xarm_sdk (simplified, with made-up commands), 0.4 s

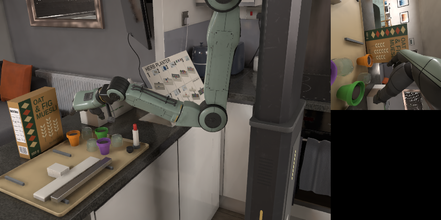R 609 118 122, 51 -50 -70, 81 55 20, 74, tips 20 -7 149, 20 119 150, 8 52 89, -13 49 79. Base. Camera -299 975 603, 49 -79 -37, -86 -51 -4
arm.set_servo_cartesian([608.7, 117.5, 122.1, 163.9, 43.5, 112.8])
arm.set_gripper_position(546)
arm.move_thumb(19.8, -7.3, 148.8)
arm.move_index(19.8, 119.1, 150.3)
arm.move_middle(8.2, 52.4, 89.1)
arm.move_ring(-13.5, 48.7, 79.2)
base.move(0.0, 0.0, 0.0)

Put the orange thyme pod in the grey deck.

arm.set_servo_cartesian([612.3, 178.9, 107.2, 175.7, 49.2, 134.0])
arm.set_gripper_position(542)
arm.move_thumb(19.9, -7.2, 148.8)
arm.move_index(19.8, 119.2, 150.4)
arm.move_middle(8.2, 52.1, 88.6)
arm.move_ring(-13.5, 49.1, 79.2)
base.move(0.2, 0.0, 0.0)
